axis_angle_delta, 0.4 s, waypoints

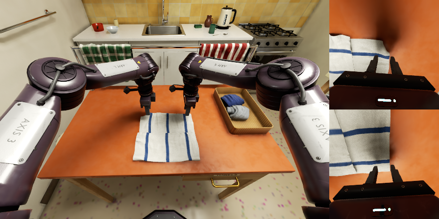R 624 -122 896, 0 1 -100, 100 0 0, 37. L 627 90 896, 1 -1 -100, 100 -1 1, 35. Base. Head 0 46. Camera 138 0 1410, 69 0 -72, 0 -100 0

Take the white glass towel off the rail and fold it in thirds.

right position: -0.2 0.0 -4.0; rotation: -0.63 0.44 -0.64 0.6
left position: -0.5 0.0 -4.2; rotation: 0.54 0.73 0.42 1.0
